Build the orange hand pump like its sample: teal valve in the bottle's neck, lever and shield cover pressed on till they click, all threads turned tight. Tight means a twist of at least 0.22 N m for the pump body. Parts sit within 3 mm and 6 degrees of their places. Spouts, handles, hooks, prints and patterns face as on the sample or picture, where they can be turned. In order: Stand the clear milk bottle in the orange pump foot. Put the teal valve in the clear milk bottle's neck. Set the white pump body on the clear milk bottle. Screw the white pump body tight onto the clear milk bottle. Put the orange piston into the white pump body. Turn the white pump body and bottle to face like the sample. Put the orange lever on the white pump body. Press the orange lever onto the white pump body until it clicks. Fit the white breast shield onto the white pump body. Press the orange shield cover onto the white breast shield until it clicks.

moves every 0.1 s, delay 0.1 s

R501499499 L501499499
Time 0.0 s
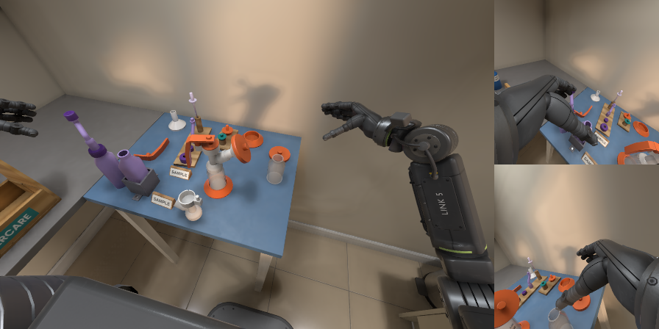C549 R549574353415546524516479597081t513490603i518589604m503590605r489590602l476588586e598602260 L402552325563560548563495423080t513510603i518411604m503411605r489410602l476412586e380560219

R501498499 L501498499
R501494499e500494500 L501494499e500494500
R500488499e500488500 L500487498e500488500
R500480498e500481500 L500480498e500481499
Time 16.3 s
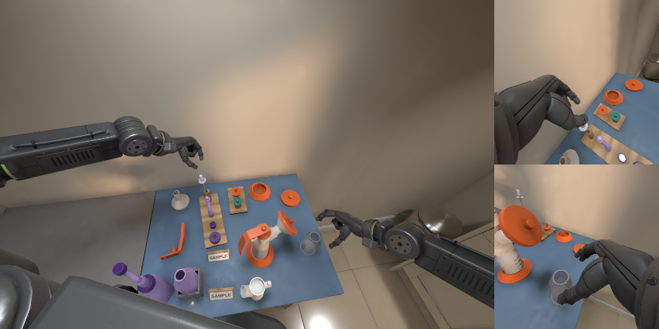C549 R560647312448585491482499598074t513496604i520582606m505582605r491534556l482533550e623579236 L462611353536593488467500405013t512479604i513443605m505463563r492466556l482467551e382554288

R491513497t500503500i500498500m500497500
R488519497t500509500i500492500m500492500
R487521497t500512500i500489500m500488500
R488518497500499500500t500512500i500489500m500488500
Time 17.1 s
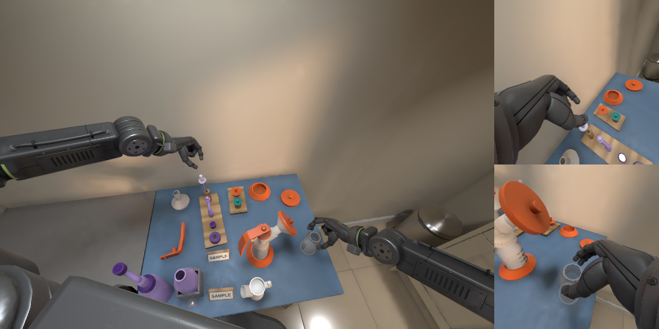C549 R554657311448584489481500598048t513510605i520571606m505570605r491534555l482533550e619585239 L462611353536593488467500405013t512479604i513443605m505463563r492466556l482467551e382554288

Rt500504500i500498500m500497500r500500501l500500501
Rt501517497i500492499m500492498r500500498l500500498
Rt500504500i500495500m500495500r500500499l499500500
Rt499503501i500495500m500496501r500500501l500500501
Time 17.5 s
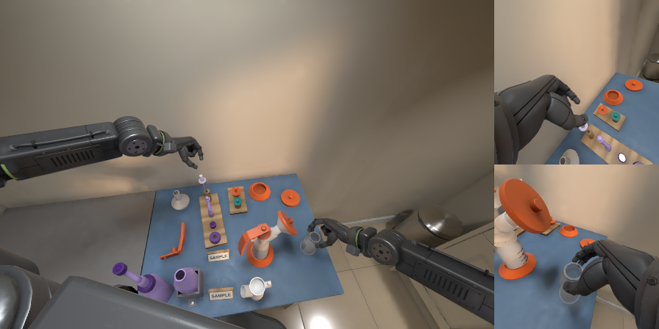C549 R554657311448585489481500598034t513519604i520566606m505564605r492534555l482533550e619585239 L462611353536593488467500405013t512479604i513443605m505463563r492466556l482467551e382554288

Rt500504500i500497500m500498500r500500501l500500501
Rt501521494i499491498m500493498r500500499l501500499
Rt503533486i499485496m499487495r500500497l501500498
Rt504534484i498483495m499484494
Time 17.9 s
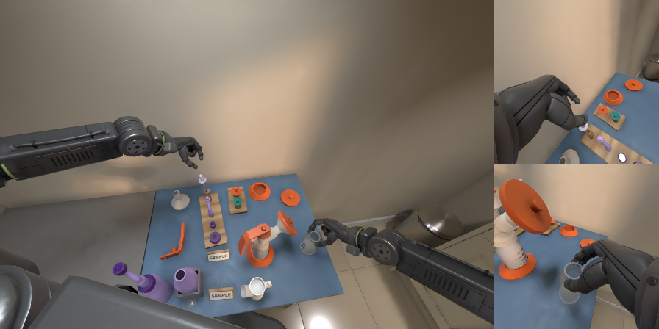C549 R554657311448585490481500598031t513519605i520562606m505563605r492534556l482533550e619585239 L462611353536593488467500405013t512479604i513443605m505463563r492466556l482467551e382554288

Rt504534484i498480494m499480493r500500498l501500498
Rt504532485r500500498l500500498
Rr500500498
Rr500500498l500500498
hold
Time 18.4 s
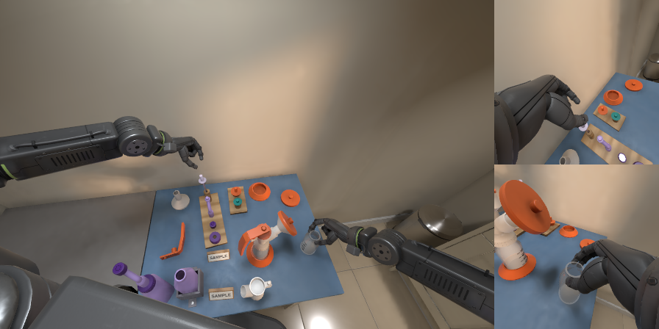C549 R554657311448585490481500598026t513524604i520561605m505563605r492533551l482533547e619585239 L462611353536593488467500405013t512479604i513443605m505463563r492466556l482467551e382554288

Rr500500498l500500498
R500499499 L501501499
R500491499 L505507498501502502500
R499482501r500501498l500501499 L510516498501503503500
R496471510499502501500 L518527498503505505500
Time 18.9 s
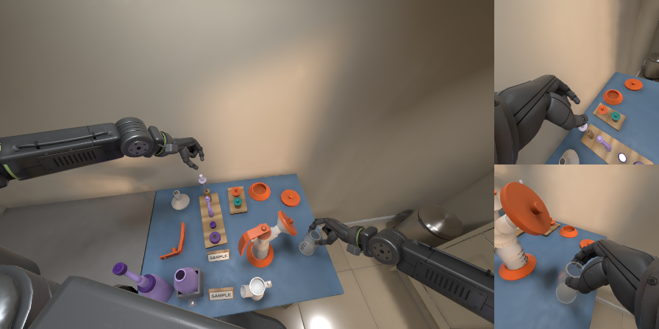C549 R554655311448585490481500598026t514524604i520561605m505562605r492533549l482533545e620585238 L463613353535593488466500406013t512479604i513443605m505463563r492466556l482467551e383555289

R493465521499503502500 L524536498503506507500e518507527
R486463535498504503500 L530545498504508508500
R480467545498504503500r499501499l500501499e489502536 L533551497505509509500
R474472552498503503500 L535555497505510510500
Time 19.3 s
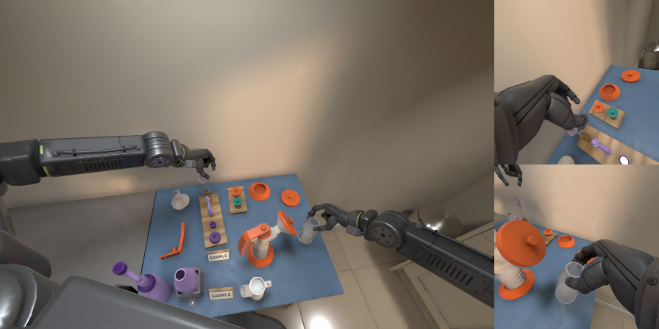C549 R551644320445583490484502599026t514523604i520561605m505562605r492534548l482534544e620583242 L471626353526596489459500409013t512479604i513443605m505463563r492466556l482467551e388557297

R470477554499502502500 L536555497506510510500
R466483554499502501500 L534552497505509509500
R463487554 L531548496505508508500
R461491553 L525539496504507507500
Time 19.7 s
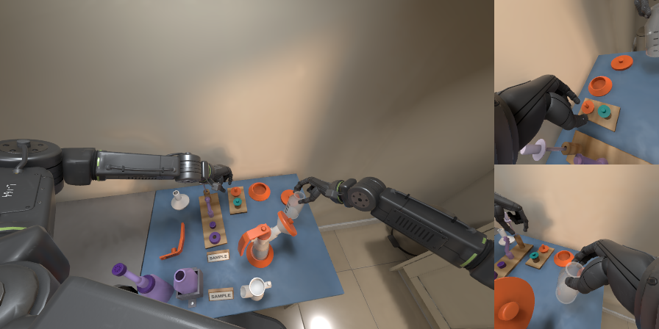C549 R540636339443582489487504599026t514523604i520561605m505562605r491535547l482535543e612585257 L483645352513599492448500414013t512479604i513443605m505463563r492466556l482467551e401567308

R459496552501500500500 L519529497503505505500
R458502551502499499500 L512517498502503503500
R457508548503497498500 Le509503505
R458516542504496497500
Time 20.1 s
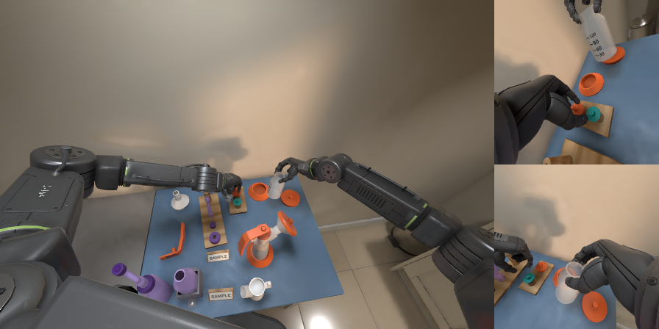C549 R526636358443582489486504599026t514523604i520561605m505562605r491535547l482535543e597588274 L489655351507600494443499418013t512479604i513443605m505463563r492466556l482467551e409575312

R462522533504496496500
R474526521
R486526510502499498500
R495520502
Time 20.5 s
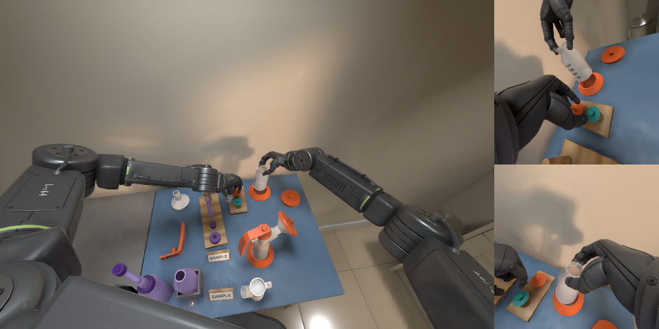C549 R515643369447584489481501598026t514523604i520561605m505562605r491535547l482535543e578590285 L489655351507600495443500418013t512479604i513443605m505463563r492466556l482467551e411574312

R500510499501500499500
hold
hold
hold
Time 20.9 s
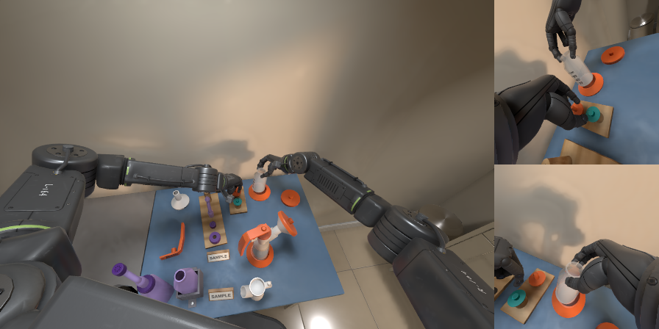C549 R514647370448584489481501598026t514523604i520561605m505562605r491535547l482535543e574592286 L489655351507600495443500418013t512479604i513443605m505463563r492466556l482467551e410574312

hold
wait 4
R501502497504500497500e502498501
R500507496507500494500
R499513496507500494500
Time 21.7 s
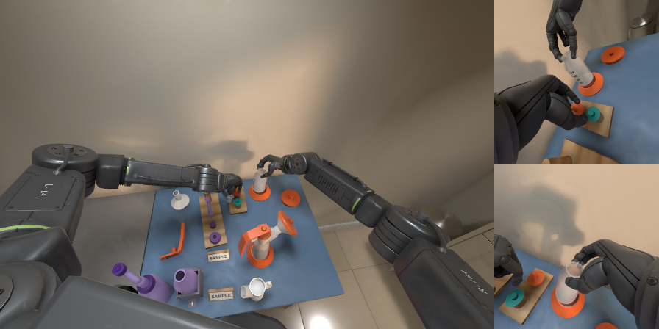C549 R514648370449586491481499598026t514523604i520561605m505562605r491535547l482535543e574592286 L489655351507600495443500418013t512479604i513443605m505463563r492466556l482467551e411574312

R499517496506500495500
R500517497
R501514496
R503509491t502532485m500481492r500501500
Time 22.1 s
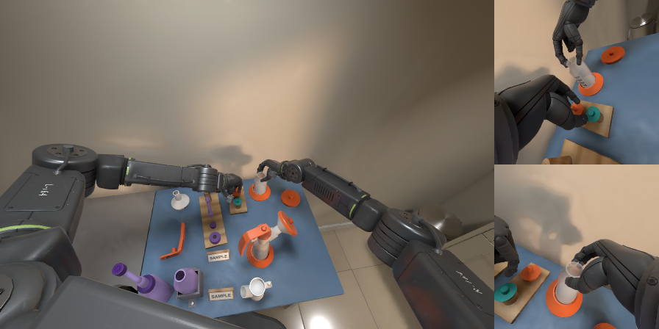C549 R514653369454589497481494598026t514523604i520561605m505562605r491535547l482535543e574593285 L489655351507600495443500418013t512479604i513443605m505463563r492466556l482467551e410574312

R506504484
R510500476
R512499471
R513499469
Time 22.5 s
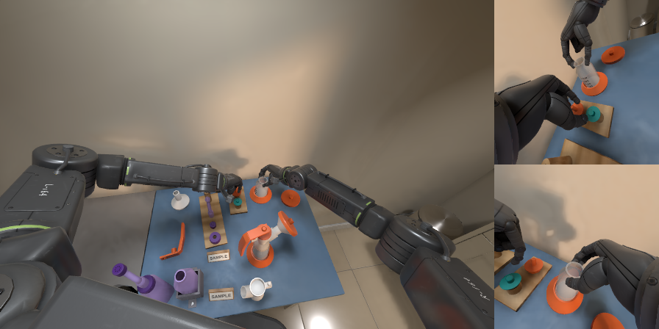C549 R515655365454589497481493598026t513523604i520561605m507562605r491536547l482535543e577595282 L489655351507600495443500418013t512479604i513443605m505463563r492466556l482467551e411574312

R513499469
R513499469e526502481
R512499469
R512499468
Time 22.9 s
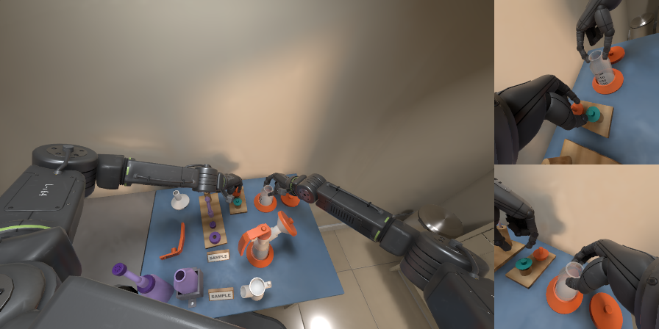C549 R520655355455589498481493598025t513523604i520561605m507562605r491536547l482535543e587597275 L489655351507600495443500418013t512479604i513443605m505463563r492466556l482467551e410574312

R512499469
R511500472
R509500478
R506501486t505532485m498481492
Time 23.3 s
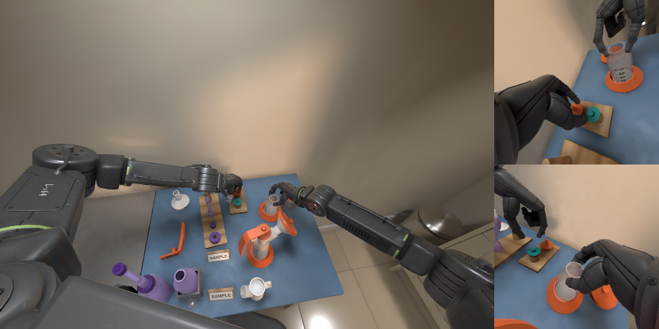C549 R524655345454589497481493598025t513523604i520561605m507562605r491536547l482535543e595599267 L489655351507600495443500418013t512479604i513443605m505463563r492466556l482467551e410575312

hold
R501501497
hold
hold
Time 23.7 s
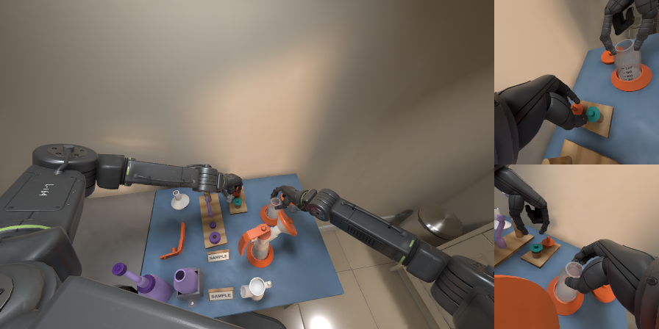C549 R526656342454589497481493598025t514523604i520561605m506562605r491536547l482535543e597599265 L489656351507600495443500418013t512479604i513443605m505463563r492466556l482467551e410575312

hold
hold
hold
R499500499
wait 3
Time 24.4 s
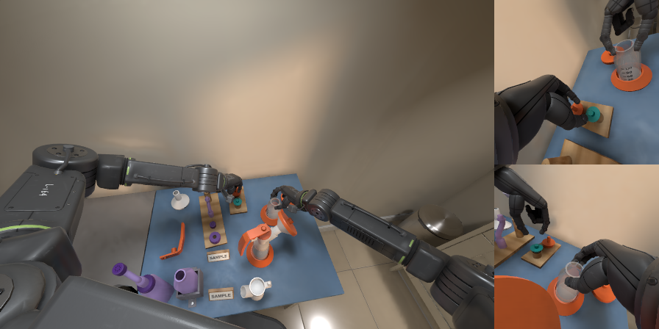C549 R525656342454589497481493598025t515523604i520561605m506562605r491536547l482535543e597599265 L489656351507600495443500418013t512479604i513443605m505463563r492466556l482467551e410575312

L501507499
L501515499501500500500t500498500i500501500
L502521499t500497500i500502500m500500499r500500499l501500499
L501522498t501492499i501506499m500500497r500500497l501500498
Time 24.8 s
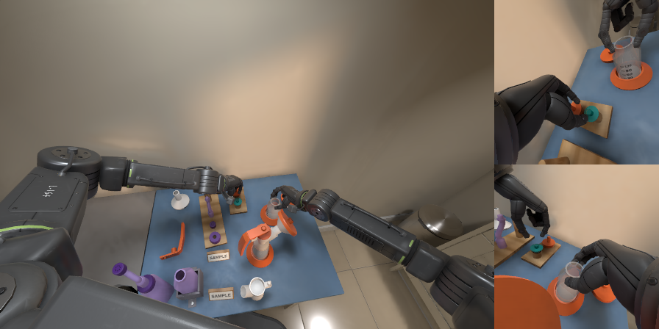C549 R525656342454589497481493598025t515523604i520561605m506562605r491536547l482535543e597599265 L489659351507600495443500418012t512478604i513443605m505463563r492466556l482467551e411576312

L501519498t501500500i500499500m500500499r500500499l500500499
L501515498t500496499i500503499
Rt502533485i498481495 L501509499t499503501i499498501m500500502r500500501l500500501
Lr500500501
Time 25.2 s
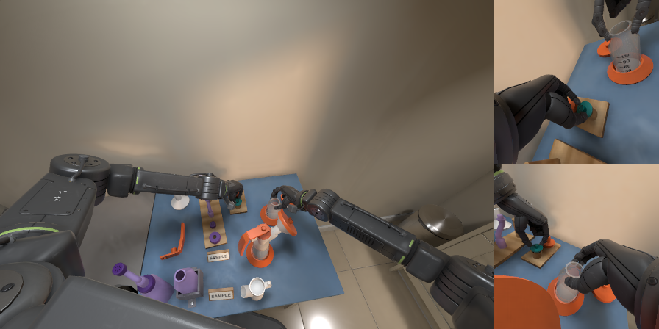C549 R525656342454589497481493598025t515523604i520561605m506562605r491536547l482535543e597599265 L490665351507600495443500418008t513475604i513445605m505463561r492466555l482467549e413581312

hold
Lt500498500i500502500
Lt500494500i500506500
hold
Lt500495500i501505500
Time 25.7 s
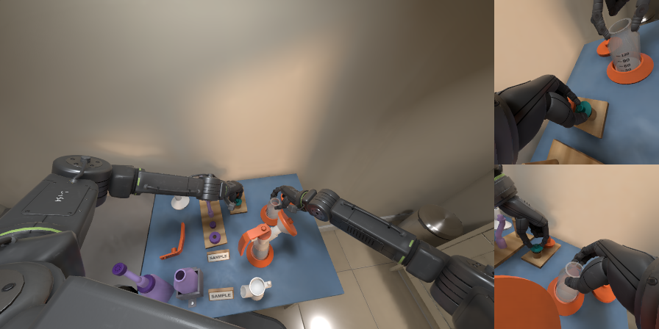C549 R525656342454589497481493598025t514523604i520561606m506562605r491536547l482535543e597599265 L490666351507600495443500418007t512475605i513446605m505464563r492466555l482467550e414582312

Lt500495500i501506500
Lt500499499i500502499
Lt501494498i501506498m500500499r500500499l500500499
Lt501490496i501510496m500500497r500500497l500500498
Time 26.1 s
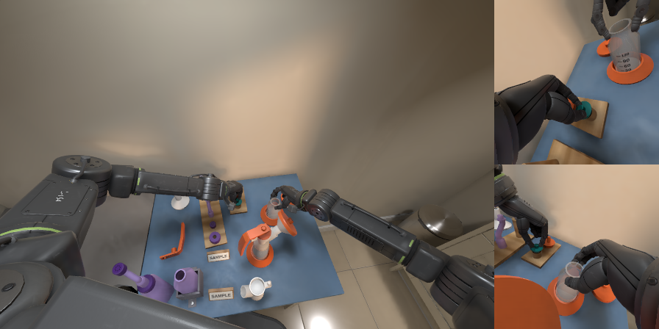C549 R525656342454589497481493598025t514523604i520561606m506562605r491536547l482535543e597599265 L490666351507600495443500418002t512471605i513450606m505463563r492466555l482467550e414581312

hold
Lt501491497m500500497l501500498
Lm500500497r500500498l501499498
Rt501533484 Lr500500498
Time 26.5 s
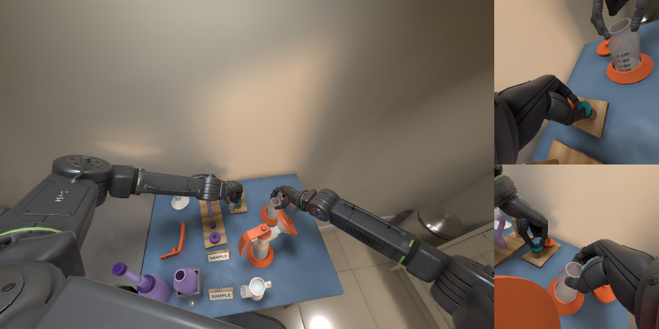C549 R525656342454589497481493598025t514523604i520561606m506562605r491536547l482535543e597599265 L490666351507600495443500418001t513470604i513450605m505463559r492466553l482467548e414582312

Lm500500497r500500498l500500498
hold
Rt501525490i499486496m499486495 Lm500500497r500500498l500500498
Rt500509498i500495499m500495499
Rt501500500i500501500m500501500
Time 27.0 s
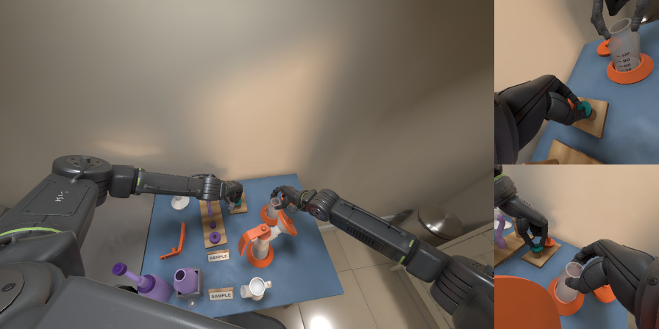C549 R525656342454589497481493598026t513523604i520561606m505562605r491536547l482535543e597599265 L490666351507600495443500418001t513470604i513450605m506463555r492466550l482466545e414582312

Rt501499500i500502500 Lm500500498r500499498l500499498
Rt500499500i499502500m500502500
Rt500499500i499502500m500502500
Rt500494500i500505500m500505500r500499501l500500501
Rt499488500i500508500m500509500r500498503l500500502 Li502510497m500499499r499499499
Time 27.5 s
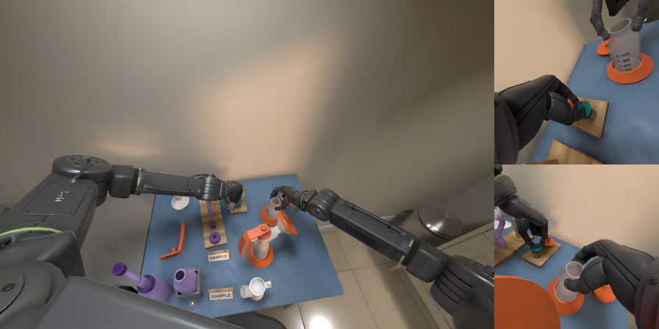C549 R525656342454589497481494598031t514520604i520564606m506564605r491536547l482535543e597599265 L490666351507600495443500418001t513470604i513450605m506463553r492466548l482465543e414582311

Rt499490500i500505500m500507500r500498505l500499503
Rt499494500i500501500m500502500r500500504l501498505
R500498499t499497500i500500499m500501500r500500503 L500498499
R502492499t500496500i500503500m500502500l500500502 L500491499
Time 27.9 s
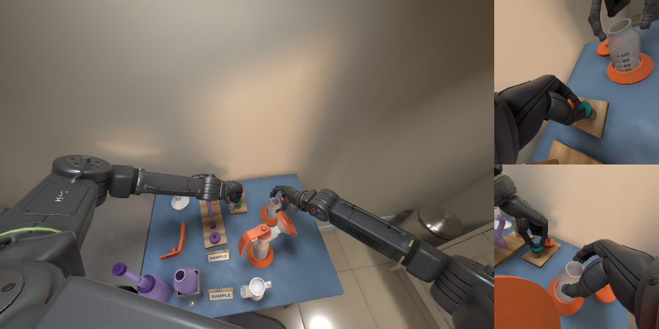C549 R525656342454589497481493598049t513510605i519570606m506572605r492534551l482534546e597599265 L490666351507600495443500418001t513470604i514451606m506462552r491465547l482465543e414581311

R504483499i500503500m500501500r500500502l500500501 L500483498
R508471498t500494500i500505500m500503500l500500501 L504472497501501500500
R512461498t500496500r500500502 L508463496501502499500e494480505
R517452498500499500500 L515455495502505497500e495477506
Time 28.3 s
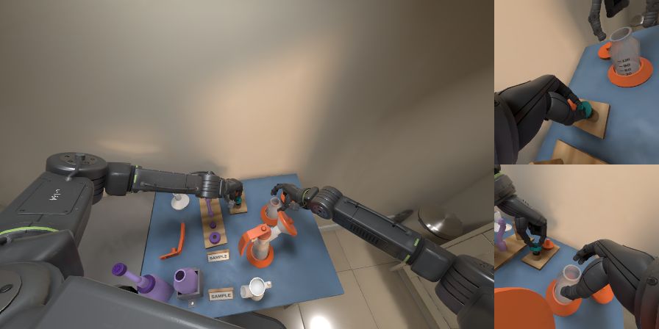C549 R526651342454589497481494598054t513506605i520573606m506573605r492534554l482533549e599597264 L490661351507600496443501418001t513471604i514451606m506462552r491465547l482465543e412579312

R521447497499499500500l500500501 L520450494503507496500e496476506
R524444495498499500500r500500501 L524446493504508495500e498477506
R525442494 L525445492504509495500e498476506
R525442493498499500500 L524448490504512496500e500474507
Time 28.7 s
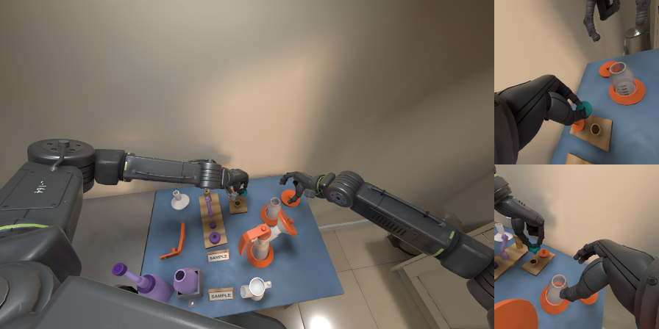C549 R532636341454589497481494598059t513503605i520575605m506575605r492534555l482533550e607588263 L495647350510599498439505421001t513471604i514451606m506462552r491465547l482465543e410571313

R524441492 L523453488503516498500
R523442489 L524466487502519500500
R522441488499499501500e518467489 L528481488500520502500
R522442486e517469487 L536502490498520504500
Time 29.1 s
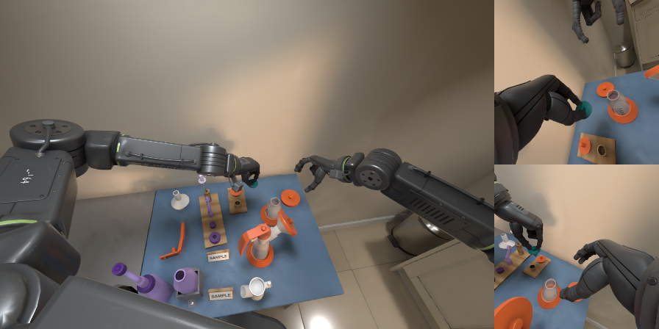C549 R542613339455589495480496598059t513503605i520575605m506575605r492534555l482533550e615577260 L505628346514599500425511434001t513471604i514451606m506462552r491465547l482465543e411562316

R521443484500500500500 L542518493497518506500
R520447484501500500500 L542528495496516506500
R519452485502501500500 L537530497497513505500
R515461488 L525528497498509503500e540505509
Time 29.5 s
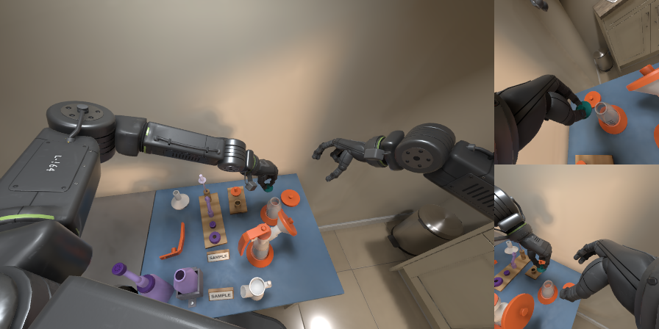C549 R549593334455589495480495598059t513503605i520575605m506575605r492534555l482533550e621566254 L518632343507600495412504453001t513471604i514451606m506462552r491465547l482465543e426558323

R511470490502500500500 L513524497499505502500
R505481494501500500500 L504516498
hold
R499497499 Lt502492498r500499500
